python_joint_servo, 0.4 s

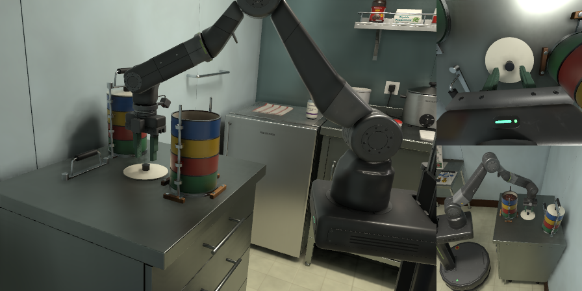R joints -4 51 67 0 62 -70, 661 -23 59, 0 0 -100, -96 28 0, 44. Torso joints 502. Base. Camera 289 916 404, 16 -94 -29, -98 -18 6
arm.servo_j([-0.069, 0.895, 1.173, 0.004, 1.075, -1.221])
arm.gripper.move(0.044)
torso.move(0.502)
base.move(0.000, 0.000, 0.000)

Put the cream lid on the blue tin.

arm.servo_j([-0.070, 0.905, 1.179, 0.003, 1.058, -1.219])
